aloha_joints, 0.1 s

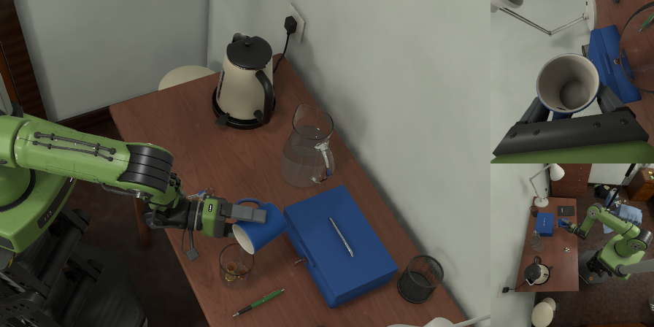R joints -5 83 22 106 29 -98 -79, 550 146 174, 98 21 -1, -3 6 -100, 79. Torso joints 302. Camera 658 -543 1409, -13 56 -82, 94 32 7
[-0.086, 1.452, 0.381, 1.852, 0.512, -1.702, -1.376, 0.84, 0.302]

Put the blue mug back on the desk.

[-0.087, 1.373, 0.405, 1.908, 0.566, -1.563, -1.456, 0.74, 0.302]
